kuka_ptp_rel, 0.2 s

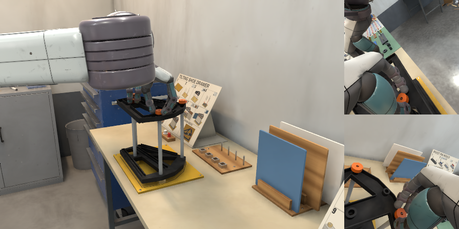R joints 119 38 -91 118 60 -106 112, 682 -105 277, 0 -1 -100, 80 -60 0, 18, tips 19 38 153, 35 76 155, 9 77 154. L joints 104 46 -71 105 108 -73 -39, 648 77 277, 0 1 -100, 10 100 1, 19, tips 22 -39 153, 34 -78 154, 8 -78 155. Torso joints 465. Base. Camera 330 -981 547, 40 87 -30, 91 -42 -1

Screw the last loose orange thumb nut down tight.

R: PTP_REL {A1 -0.61, A2 4.53, A3 0.58, A4 2.16, A5 -2.03, A6 11.30, A7 -16.94}
R: GRIP(28.2)
R: SET_thumb({thumb_x 0.7, thumb_y -5.6, thumb_z 0.1})
R: SET_index({index_x -0.4, index_y 6.2, index_z 0.1})
R: SET_middle({middle_x -0.3, middle_y 6.0, middle_z 0.0})
L: PTP_REL {A1 1.40, A2 2.98, A3 -2.44, A4 5.69, A5 -10.52, A6 6.60, A7 21.57}
L: GRIP(28.3)
L: SET_thumb({thumb_x -0.7, thumb_y 5.1, thumb_z 0.1})
L: SET_index({index_x 0.1, index_y -5.2, index_z 0.1})
L: SET_middle({middle_x 0.0, middle_y -5.2, middle_z 0.1})
